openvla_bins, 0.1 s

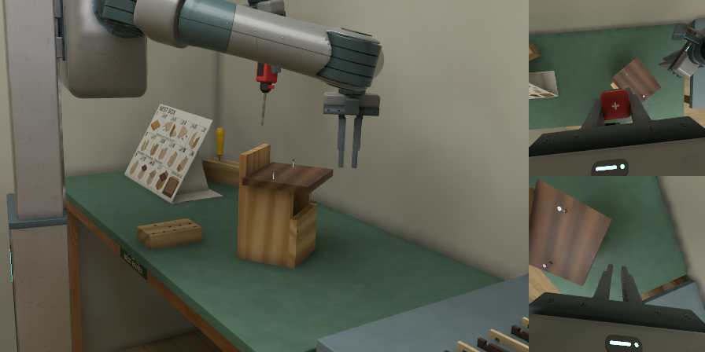R 201 -33 1525, -3 97 24, 100 5 -7, 20. L 13 -275 1608, 13 94 31, 60 18 -78, 42. Base. Camera 599, 3 -97 -25

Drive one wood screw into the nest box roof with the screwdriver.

128 128 128 128 128 128 40 132 137 109 129 144 129 64 128 128 128
